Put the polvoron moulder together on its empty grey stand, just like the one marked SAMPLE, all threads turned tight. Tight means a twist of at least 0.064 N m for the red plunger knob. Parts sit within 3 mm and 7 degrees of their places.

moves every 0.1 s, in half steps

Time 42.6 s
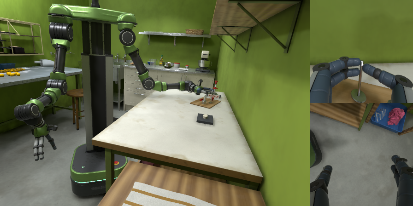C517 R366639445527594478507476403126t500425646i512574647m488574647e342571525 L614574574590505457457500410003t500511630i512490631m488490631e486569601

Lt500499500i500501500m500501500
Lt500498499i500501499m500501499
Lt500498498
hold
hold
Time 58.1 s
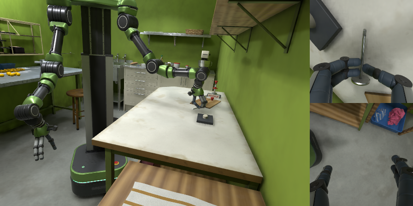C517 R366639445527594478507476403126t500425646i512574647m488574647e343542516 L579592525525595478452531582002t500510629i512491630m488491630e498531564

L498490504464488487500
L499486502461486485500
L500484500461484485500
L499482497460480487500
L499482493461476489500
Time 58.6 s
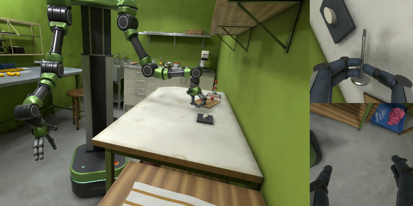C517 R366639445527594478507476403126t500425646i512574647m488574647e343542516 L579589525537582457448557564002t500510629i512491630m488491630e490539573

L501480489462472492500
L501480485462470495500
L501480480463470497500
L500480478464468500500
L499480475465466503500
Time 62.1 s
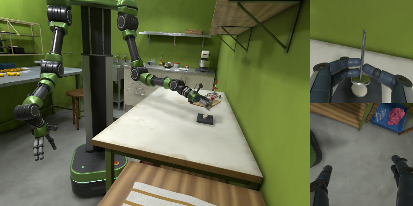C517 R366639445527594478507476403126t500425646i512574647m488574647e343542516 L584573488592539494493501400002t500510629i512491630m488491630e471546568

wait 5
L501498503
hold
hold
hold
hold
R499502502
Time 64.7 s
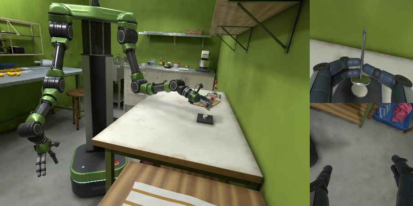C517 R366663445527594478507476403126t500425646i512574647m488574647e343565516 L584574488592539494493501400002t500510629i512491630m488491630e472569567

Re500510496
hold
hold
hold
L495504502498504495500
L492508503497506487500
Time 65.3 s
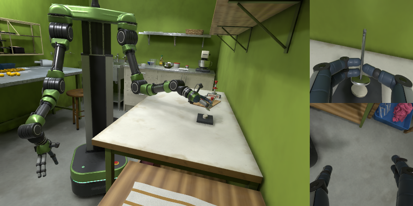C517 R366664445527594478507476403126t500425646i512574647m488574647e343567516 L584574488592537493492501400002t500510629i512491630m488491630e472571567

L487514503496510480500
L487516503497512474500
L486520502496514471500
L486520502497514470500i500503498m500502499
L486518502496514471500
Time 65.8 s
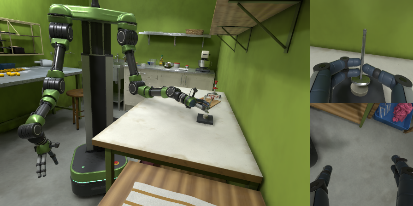C517 R366664445527594478507476403126t500425646i512574647m488574647e343567516 L581577487597519483483501402002t500510629i512491630m488491630e467573572

L489516504496510476500
L491514504497508483500
L494514504499506488500
L496514503500504491500
L496514503t500498499i500502499m500501500
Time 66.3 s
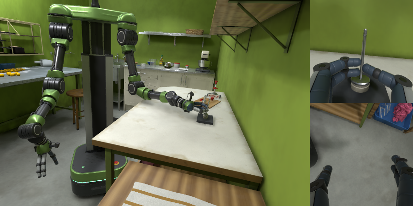C517 R366664445527594478507476403126t500425646i512574647m488574647e343567516 L580581487597509478478502403002t500510629i512491630m488491630e465575575

Lt500499500i500501500
L499504502t500501500i500499500m500499500
L499500502t500502500i500498500m500498500
Lt500503500i500496500m500496500
Lt500504500i500495500m500495500
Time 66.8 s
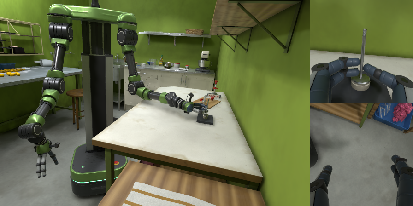C517 R366664445527594478507476403126t500425646i512574647m488574647e343567516 L580582487597508478478502403008t500513630i512488630m488488631e465575575

Lt500510500i500490500m500490500
hold
hold
hold
hold
hold
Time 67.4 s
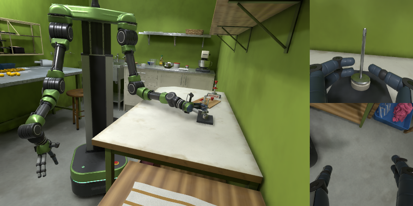C517 R366664445527594478507476403126t500425646i512574647m488574647e343567516 L580582487597508478478502403026t500522630i512479630m488479631e465575575

L493470501
L487438503
L482404505
L481388511499500502500
L483384525497496505500
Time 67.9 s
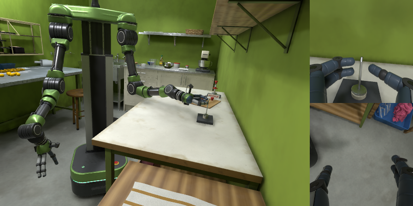C517 R366664445527594478507476403126t500425646i512574647m488574647e343567516 L577566488597508477477502403026t500522630i512479630m488479631e464575575

L487396545496494513500
L496430572493488523500
L506468597493484532500
L512498611490482538500
L515512617491482540500
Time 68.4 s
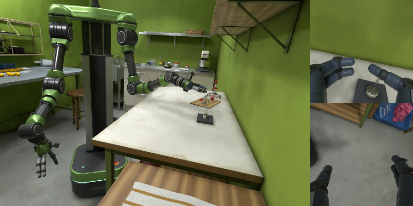C517 R366664445527594478507476403126t500425646i512574647m488574647e343567516 L578557505595527485487493401026t500522630i512479630m488479631e463576579

L517518618490482542500
L517522618490480542500
L517524618490480542500
L517526618490480542500
L517526618490482542500
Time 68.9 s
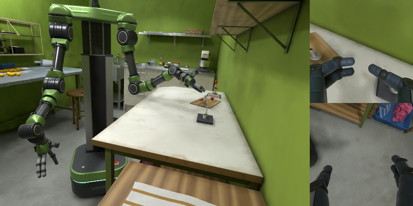C517 R366664445527594478507476403126t500425646i512574647m488574647e343567516 L582563530584554494504484401026t500522630i512479630m488479631e465576583

L517528618490482542500
L517530618490480542500
L517530618490480542500
L519532614491482540500
L517530609490482538500
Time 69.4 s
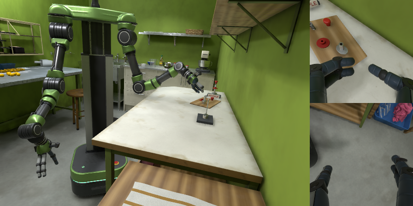C517 R366664445527594478507476403126t500425646i512574647m488574647e343567516 L586570555564576499522481404026t500522630i512479630m488479631e472575587

L514526594493486532500
L510520574494488526500
L505512547496492516500
hold
hold
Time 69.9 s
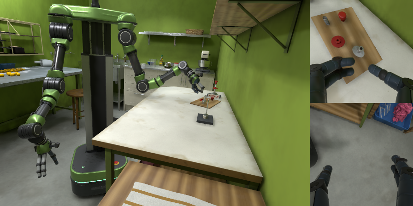C517 R366664445527594478507476403126t500425646i512574647m488574647e343567516 L587574567553585501531482407026t500522630i512479630m488479631e478573591

hold
hold
L507498504501500512500
L516500504502500523500
L524502505500500536500
L529502505501500543500
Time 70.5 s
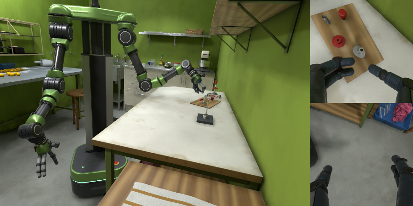C517 R366664445527594478507476403126t500425646i512574647m488574647e343567516 L589575567543590501533486407026t500522630i512479630m488479631e485570590

L530502506502500546500
L532500507502498546500
L532504507502498546500
L530510508502498546500
L521524506502500537500
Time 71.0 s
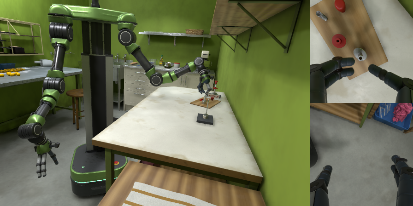C517 R366664445527594478507476403126t500425646i512574647m488574647e343567516 L596577568511599503536499407026t500522630i512479630m488479631e505556589

L513536504501500525500
L505540503500500513500
L501534503
L498520504
L498510504
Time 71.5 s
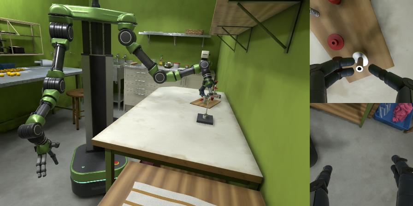C517 R366664445527594478507476403126t500425646i512574647m488574647e343567516 L598584569499600503536504407026t500522630i512479630m488479631e509552590

hold
hold
L497498501
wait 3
L497496501
hold
hold
L498498499t500499499m500501499
Lt500498499i500501500m500502499
Lt500499500m500501500
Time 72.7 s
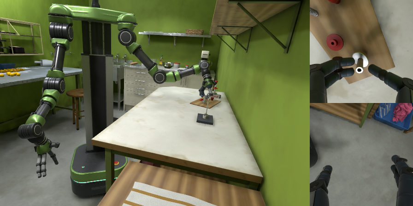C517 R366664445527594478507476403126t500425646i512574647m488574647e343567516 L598585569499600503536503407024t500521629i512479630m488480630e509552589

Lt500499500m500501500
Lt500499500i500501500
L497496501t500499500i500502500m500501500
Lt500499500i500501500
Lt500497500i500503500m500503500
Lt500496500i500504500m500504500
Lt500496500i500504500m500504500
Lt500496500i500504500m500505500
Lt500496500i500504500m500504500
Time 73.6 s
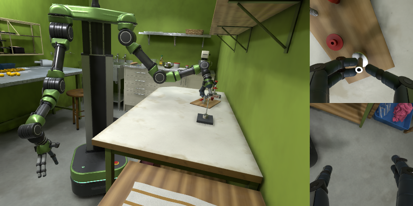C517 R366664445527594478507476403126t500425646i512574647m488574647e343567516 L598584568499600503536503407013t500516629i512485630m488485630e509552589

Lt500496500i500504500m500505500
Lt500496500i500505500m500505500
Lt500496500i500505500m500505500
Lt500501500i500505500m500505500
Lt500501500i500505500m500505500
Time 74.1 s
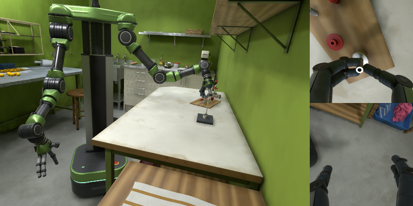C517 R366664445527594478507476403126t500425646i512574647m488574647e343567516 L598584568499600503536503407004t500511630i512490631m488491631e509552589

Li500505500m500505500
Lt500497499i500501499m500501499
hold
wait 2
L497480501
L496458498
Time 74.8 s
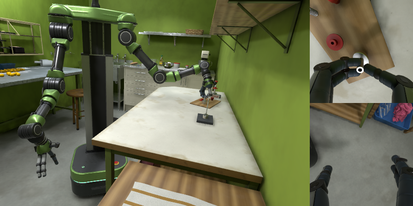C517 R366664445527594478507476403126t500425646i512574647m488574647e343567516 L598584568499600503536504407004t500512630i512491631m488492631e509552589

L495430488
L488414470
L481410444
L472418421500498500500
L466430403
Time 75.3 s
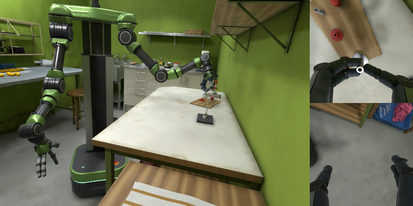C517 R366664445527594478507476403126t500425646i512574647m488574647e343567516 L595568560499600503536503407003t500512630i512491631m488492631e512549585

L464440393
L462448387500498500500
L460452386
L461456385500498500500
L460460384500498500500
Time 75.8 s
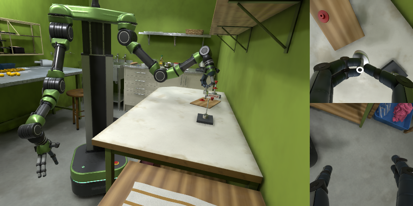C517 R366664445527594478507476403126t500425646i512574647m488574647e343567516 L588557537499600504538504408003t500512630i512491631m488492631e511547573

L460464382
L459470381500498500500
L460474379498496499500
L458480378
L460484379
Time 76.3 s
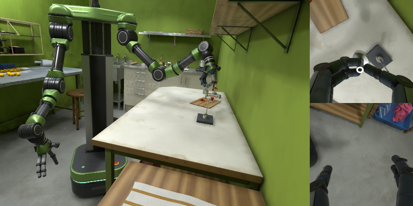C517 R366664445527594478507476403126t500425646i512574647m488574647e343567516 L580552511499600504540504408003t500512630i512491631m488492631e509543559

L459488381500498500500
L461492389
L466494403
L472498426498498499500
L478498445
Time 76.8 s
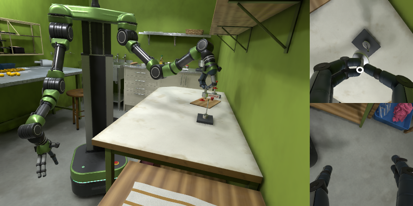C517 R366664445527594478507476403126t500425646i512574647m488574647e343567516 L572551489499600504541504409003t500512630i512491631m488492631e506538548

L487498469
hold
hold
hold
hold
L510500507501502498500
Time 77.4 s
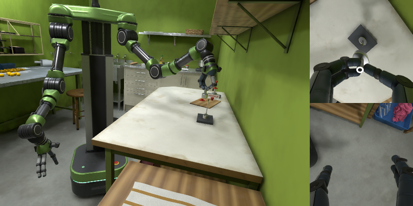C517 R366664445527594478507476403126t500425646i512574647m488574647e343567516 L571551484499600503541503409003t500512630i512491631m488492631e505537546

L524502514
L535508520504504497500
L538516519504504497500
L525526512502504496500
L512532508
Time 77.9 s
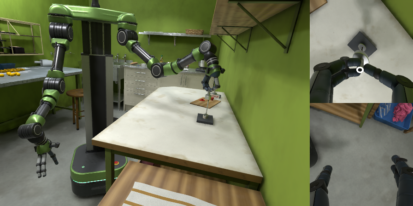C517 R366664445527594478507476403126t500425646i512574647m488574647e343567516 L578553487501600505539504408003t500512630i512491631m488492631e508535547

L502532505
L498526504
L497520501
L497516501
L497510501
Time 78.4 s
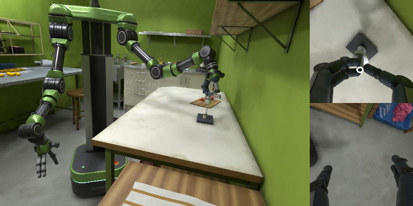C517 R366664445527594478507476403126t500425646i512574647m488574647e343567516 L578559487501600505539504408003t500512630i512491631m488492631e506538548

hold
hold
hold
hold
L496512503
L496528503
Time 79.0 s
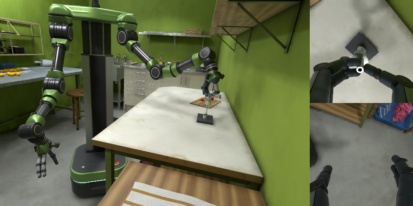C517 R366664445527594478507476403126t500425646i512574647m488574647e343567516 L578561487501600505539504408003t500512630i512491631m488492631e506538548

L496546503
L497554501
L496562503
L496562503500500500500
L496556503
